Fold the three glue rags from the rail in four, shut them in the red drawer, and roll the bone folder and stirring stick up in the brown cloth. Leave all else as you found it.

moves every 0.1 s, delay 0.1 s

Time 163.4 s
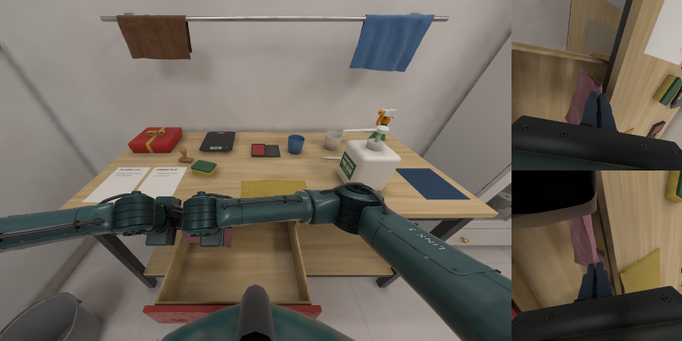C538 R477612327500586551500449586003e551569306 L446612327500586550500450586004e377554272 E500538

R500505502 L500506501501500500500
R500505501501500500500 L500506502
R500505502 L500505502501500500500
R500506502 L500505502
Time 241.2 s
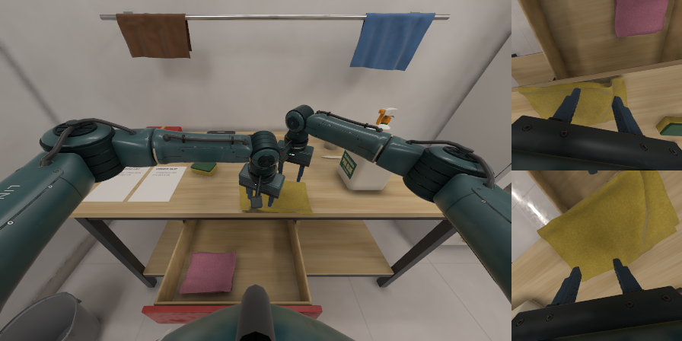C538 R530599367499600504406498534055e577548309 L507601341499597523406492532055e436539311 E500538

R477515513496484499500 L521511511498485497500
R479514511496486499500 L519511510498487497500
R484511509497489499500 L515508508499490497500
R491507505499493500500 L509505505499493498500
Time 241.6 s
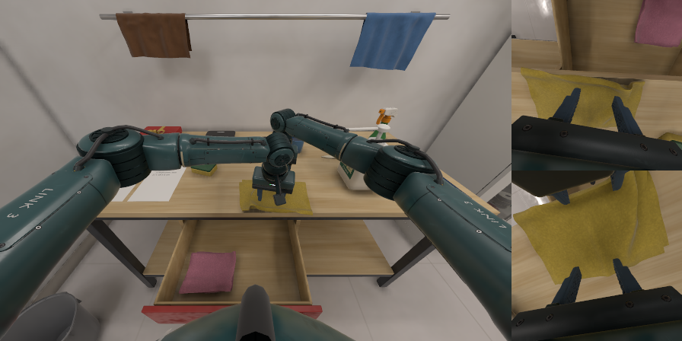C538 R521605372500600497401500513055e560550311 L515605345499598519401497513055e445542312 E500538

R495503502500497500500
hold
hold
hold
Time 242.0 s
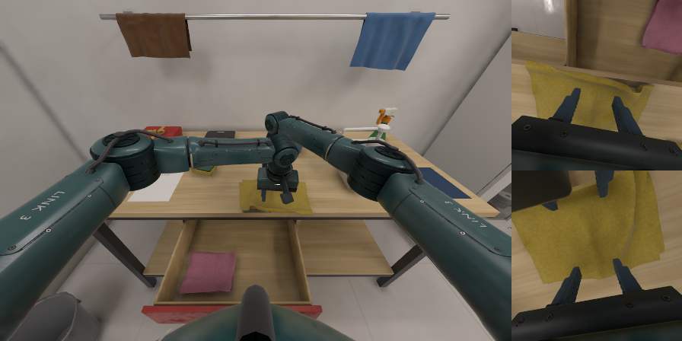C538 R519606373500600496400501509055e558550311 L517606346500598519400498508055e446543312 E500538

hold
hold
R500502501 L500502501
R500506501 L501505501
R500510500 L501510500
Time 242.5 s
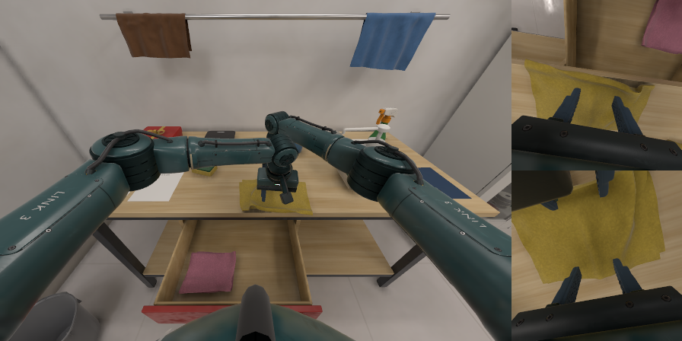C538 R519607374500600497400501509055e557550311 L517607346500598519400498508055e447544312 E500538

R501512500 L501512500501500500500
R501513501 L501513500
R500513501 L501512500
R500510500 L501510500
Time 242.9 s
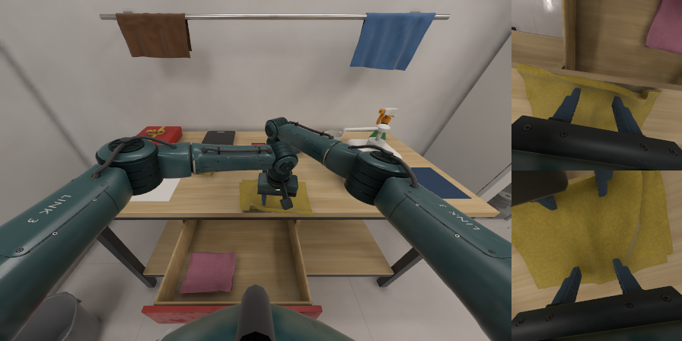C538 R519612374500600497400501509055e556553311 L517612346500598519400498509055e447546311 E500538

R500508500500500501500 L500507500
L500504500
hold
hold
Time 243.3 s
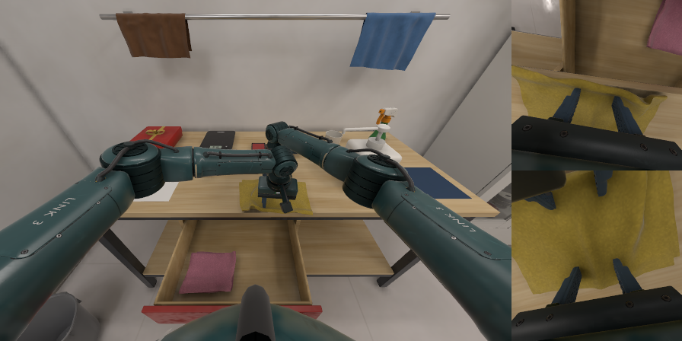C538 R519614374500600497400500509055e556554310 L517614347500598520400498508055e448547311 E500538

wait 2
L500501500
R500502500 L500502501
R500504500 L500504501
R499505500 L500504501
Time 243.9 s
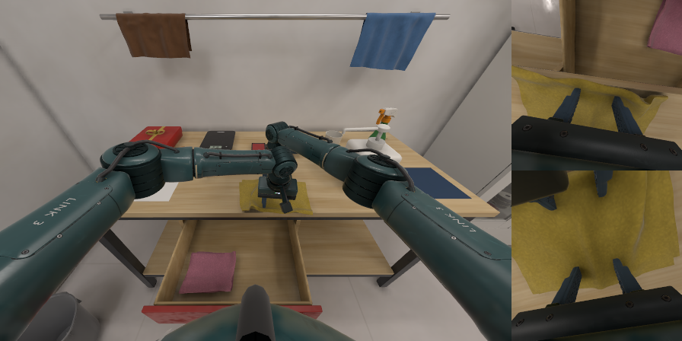C538 R520614374500600497400500509055e556554311 L517614347500598520400498508055e448548311 E500538

R500506500 L500505500
hold
hold
R500506500499500500500
hold
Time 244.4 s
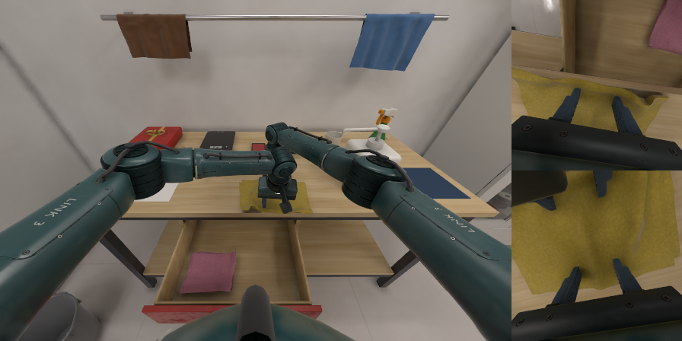C538 R520615374500600497400500509056e556554311 L517614347500598520400499508055e448548312 E500538

hold
R500506500499500500495 L500505501500501500495
hold
R500505499500500500495 L498504501499500501495
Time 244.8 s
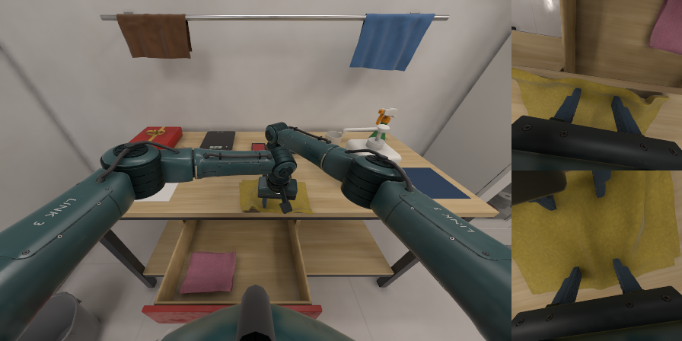C538 R519615374500600497400500509051e555554311 L518614347501598520400500509050e447548312 E500538

R500505499500500500495
R501505499499500500495 L499505500500500501495
R500506500499500500495
R500506500499500500495 L498505500500500501495
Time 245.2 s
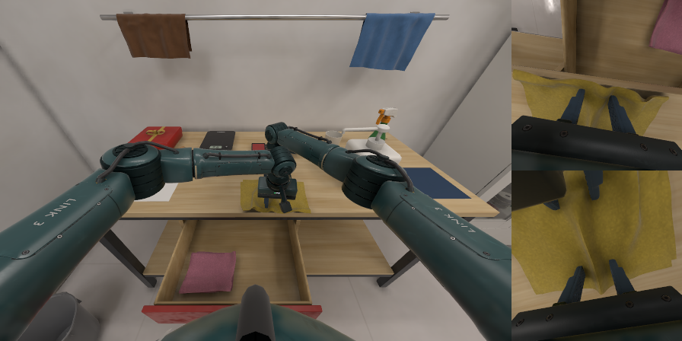C538 R519614374500600497400500509041e556554311 L518614347502598520400500509041e447548312 E500538

R500505500499500500495
R501505499499500500495 L498505501499500502495
R501506499499500500495
R501506499499500500495 L498505500500500501495
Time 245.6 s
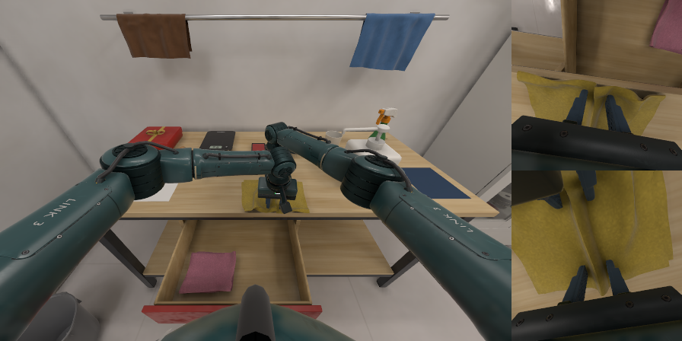C538 R519614374500600497400500509032e556554311 L518614347501598519400499509031e448548312 E500538

R500506500499500500495
R500506500499500500495 L498505500500500501495
R500506500500500500495
R501505499500500500495 L499506501499500501495
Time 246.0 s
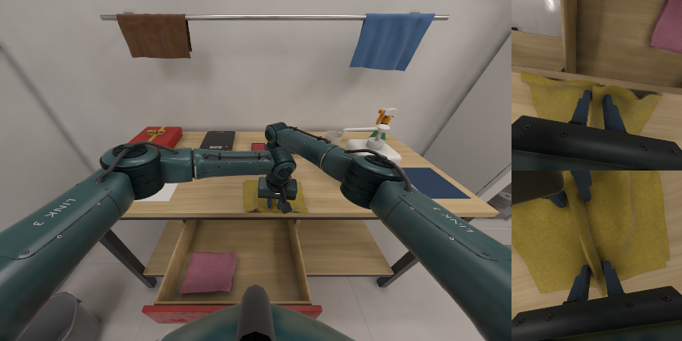C538 R519615374500600497400500509022e555554311 L518614347501598520400500509022e447548312 E500538

R501505499499500500495
R501506500499500500495 L498505501500500501495
R500506500499500500495
R501506500499500500495 L498505500500500501496
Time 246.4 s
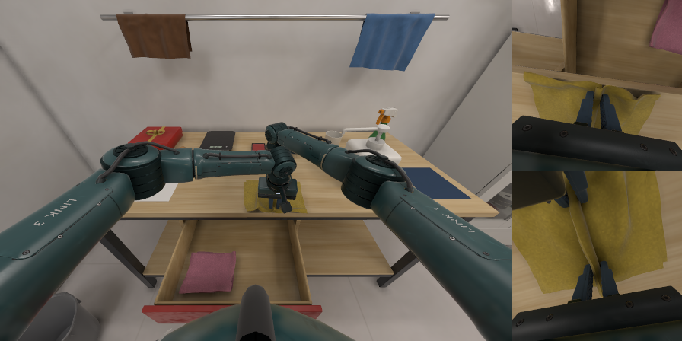C538 R519615374500600497400500509013e556554311 L518614347501598520400499509013e447548312 E500538

hold
R500506499499500500497 L499505500499500501497
hold
R500506500500500500497 L499506500
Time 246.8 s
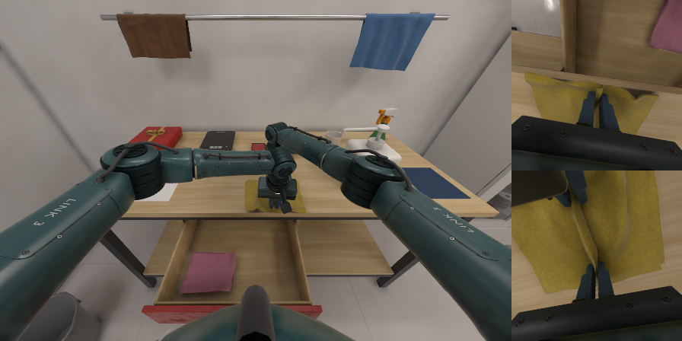C538 R519615374500600497400500509006e555554311 L518614347501598520400499509009e448548312 E500538

hold
L499505500500500501497
R500505500
R500506500499500500500 L500505499500500500497
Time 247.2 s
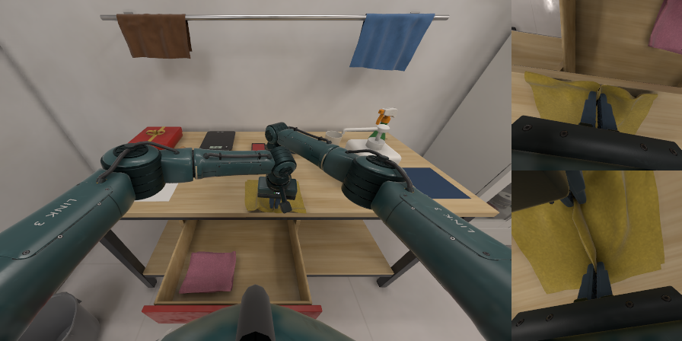C538 R519615374500600497400500509004e556554311 L517614347500598520400498509005e448548312 E500538

R500506500499500500504
R500505500
L500506500
hold
L500505499499500501504
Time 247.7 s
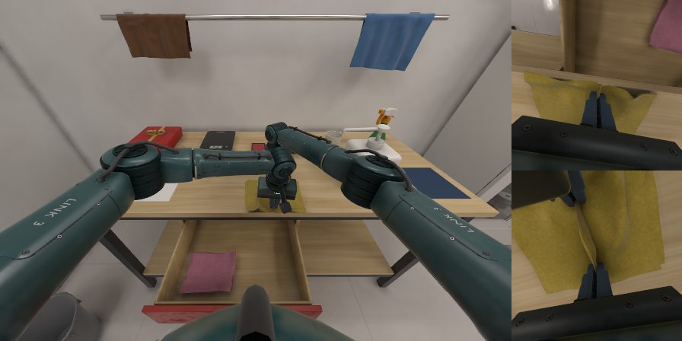C538 R519614374500600497400500509004e556554311 L517614347501598520400499509003e447548312 E500538

R500506500
hold
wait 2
R500502500 L500502499
R500498500 L500498499
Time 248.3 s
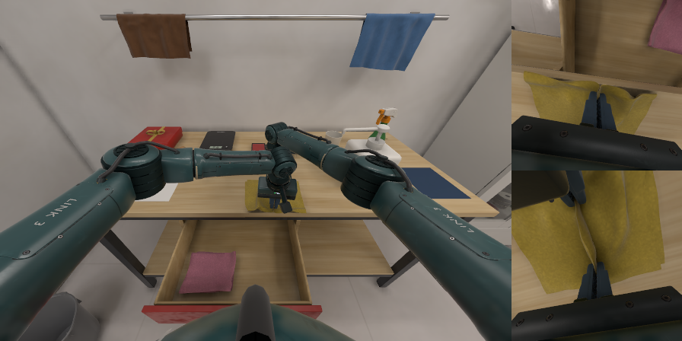C538 R519614374500600497400500509004e556554311 L517614347500598520400498509003e448548312 E500538

R500492500 L501492500
R500486500 L501486500499501499500
R500483500 L500483499
R500484500 L500483500
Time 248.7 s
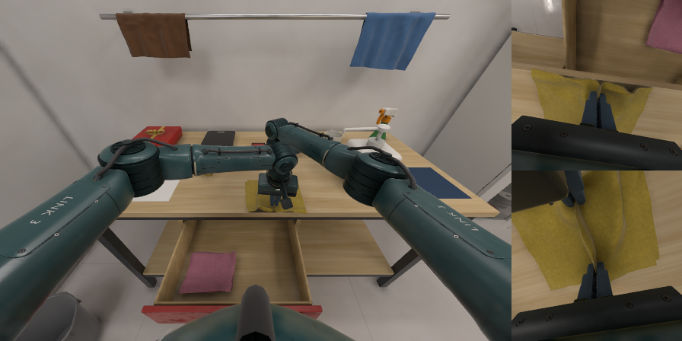C538 R519610374500600496400500509004e557552311 L517609347501598519400499509003e447546312 E500538

R501484500 L500484500
R501484500 L500484499
R500484499 L500484498
R500484499 L500484498
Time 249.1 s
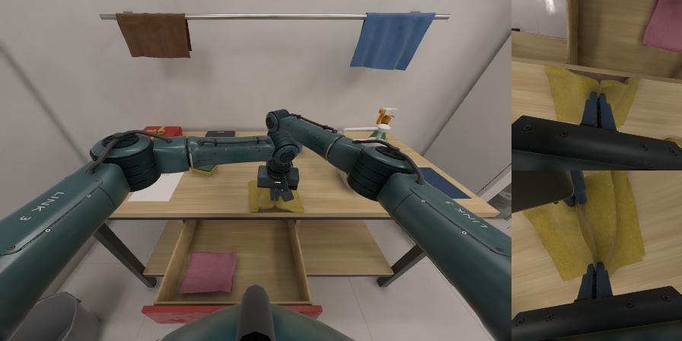C538 R519603373500600496400500509004e558549311 L517603347501598519400499510003e446543312 E500538

R500483499 L500484498
R500484498 L501484497
R500484497 L500484496e500489500
R500484496 L500484496e501487500
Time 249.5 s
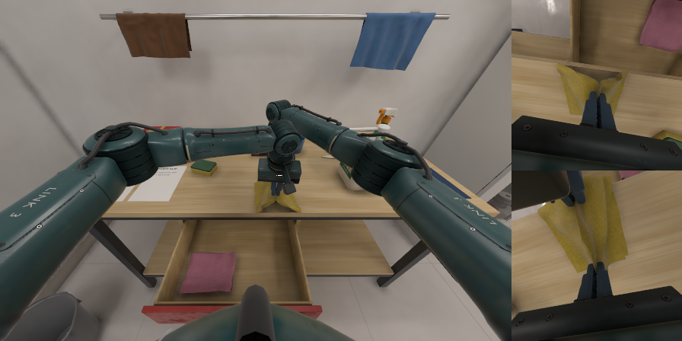C538 R519596372500600496400500509004e560546311 L517596345501598519400499509003e446539312 E500538

R500484496 L500484495
R501485495 L500484495
R501484495 L500484495
R500484495 L500485494
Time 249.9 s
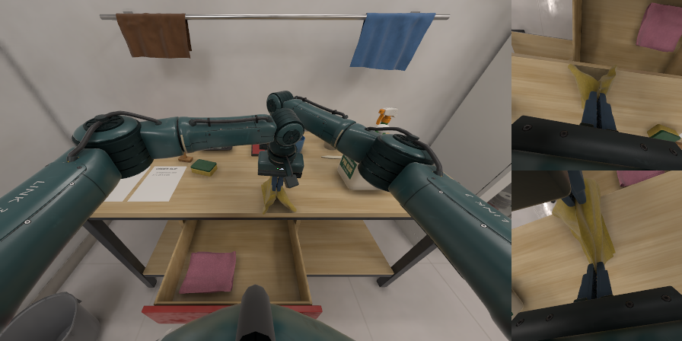C538 R519589370500600496400500509004e562543311 L517589344501598519400499510003e445535311 E500538

R500487495 L500488495
R500491496 L500491496
L500495498
hold
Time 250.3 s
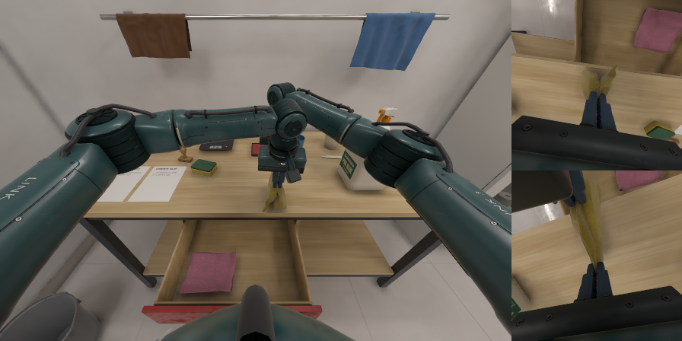C538 R519585369500600496400500509004e564542311 L517585342501598519400499510003e445533311 E500538

hold
hold
hold
hold
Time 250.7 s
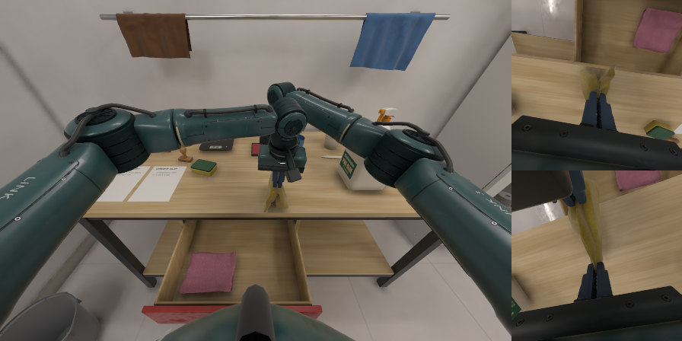C538 R520585369500600496400500509004e564542311 L517585342501598519400499510003e445533311 E500538

hold
hold
hold
hold
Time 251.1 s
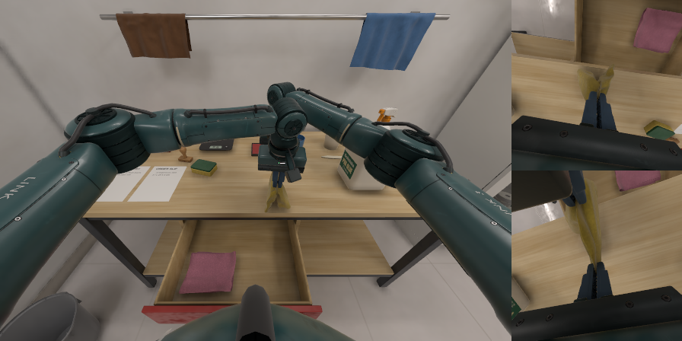C538 R519585369500600496400500509004e564542311 L517585342501598519400499510003e445533311 E500538

hold
hold
hold
hold
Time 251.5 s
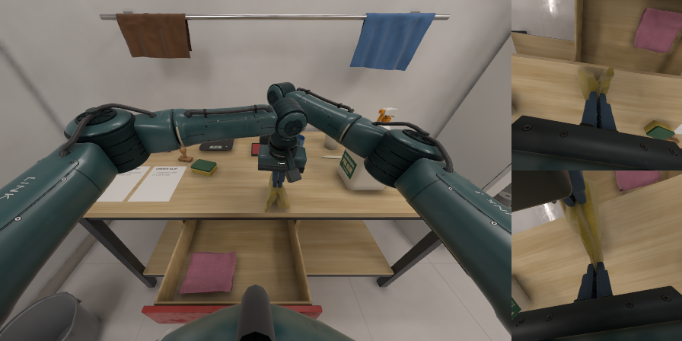C538 R519585369500600496400500509004e564542311 L517585342501598519400499510003e445533311 E500538

hold
hold
hold
hold
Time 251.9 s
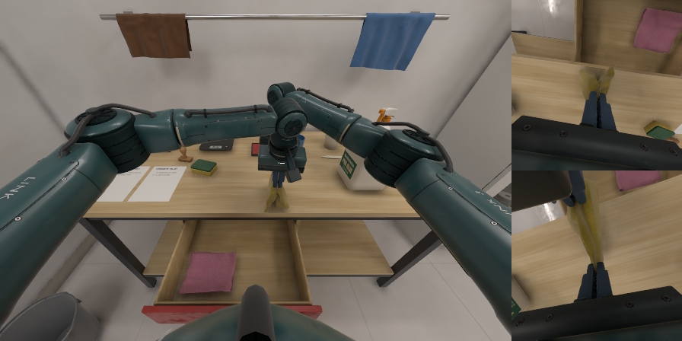C538 R519585369500600496400500509004e564542311 L517585342501598519400499510003e445533311 E500538

hold
hold
hold
hold
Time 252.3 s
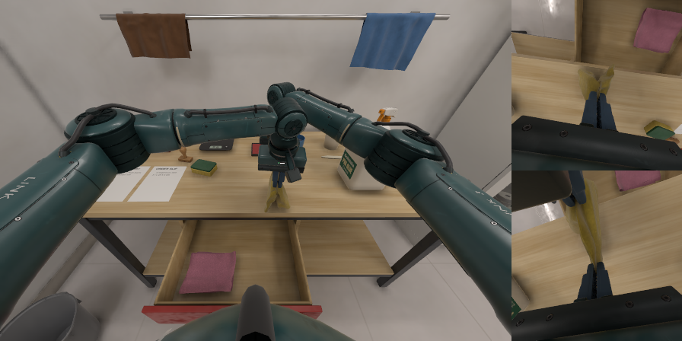C538 R519585369500600496400500509004e564542311 L517585342501598519400499510003e445533311 E500538

hold
hold
R501498497501504500500 L498500497500503501500
R503496494501508501500e514497499 L495500495501507501500
R505494490502512502500 L492500492502512501500
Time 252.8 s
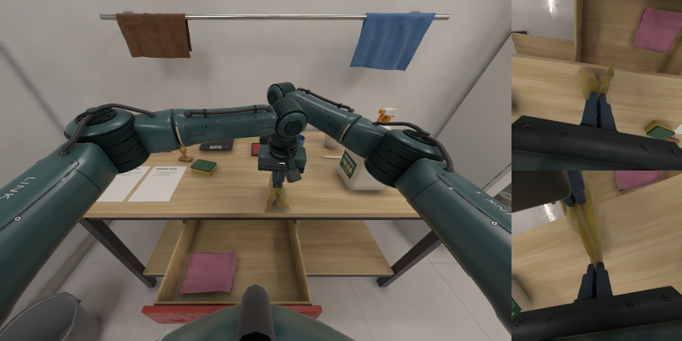C538 R520585368500600497401500512004e566542311 L517585341501598519401498513003e443533311 E500538

R505493487502515502500 L491500491502515501500
R505494485502517502500 L490501490502516502500
R505495485502517502500 L490500490502516502500
R505497484503517502500 L490500490502517502500
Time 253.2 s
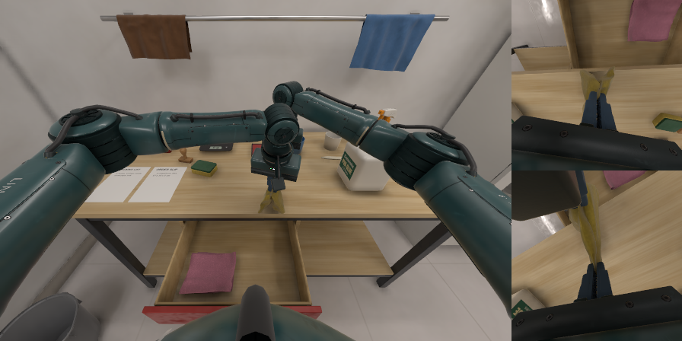C538 R522583362496600501406496534004e576543309 L513586337503597522406496533003e437533311 E500538

R504498484504517503500 L490500491503517502500
R503499484504516503500 L490501491504517503500
R503499483504516503500e519502494 L490501492504516503500
R503499483503517503500e519501493 L490501493504516503500e488498497
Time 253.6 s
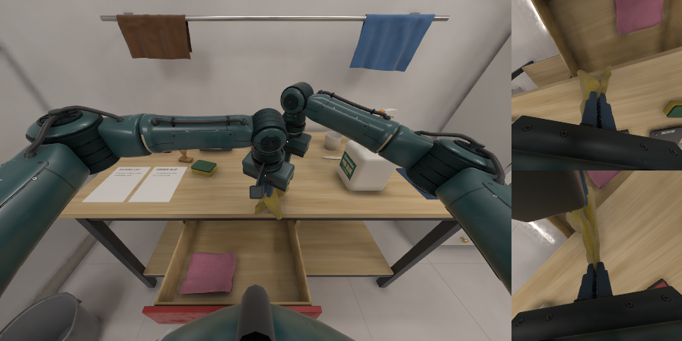C538 R523583356494599508417490554004e586545306 L509586334506596526417490555003e430533310 E500538

R503499483503517504500 L490501493504516503500e488497497
R502500483504516504500 L491501493504516504500e488495497
R502501482504516504500 L491502494504516504500
R502502482504516504500 L492501495504516504500
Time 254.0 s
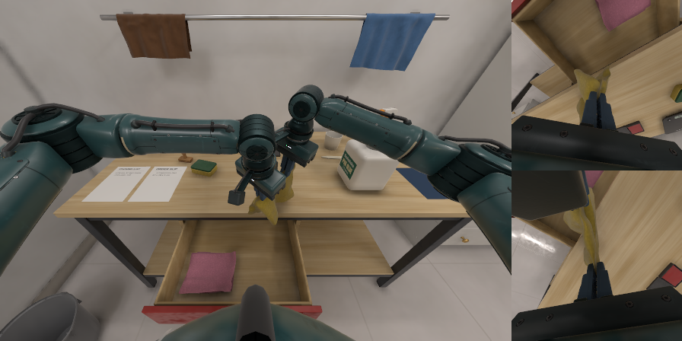C538 R524582348491598516432483572004e593546303 L505586331508595531432482571003e425531309 E500538

R501502482504516504500 L492501495504516505500
R501503482504516505500 L492502495505516505500
R500503482504516505500 L492502496505516505500
R500504482504516505500 L493502496504516505500
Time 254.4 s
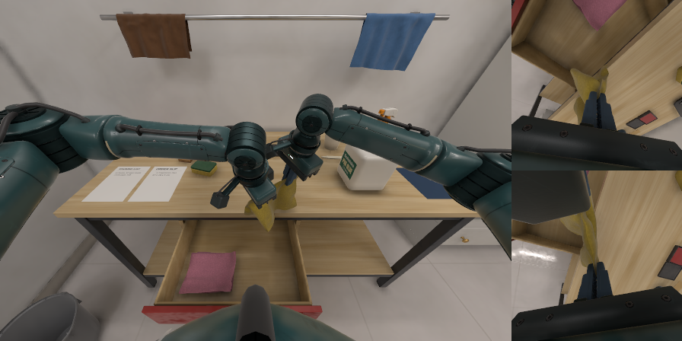C538 R525583341490596524452474584004e598548300 L501587329509593535452473583003e421531307 E500538

R499505481504516506500 L493503496504516506500
R499507481504516506500 L494504497505516506500
R499508481505516506500 L495504497505515506500
R499510484505515506500 L495505497504514506500
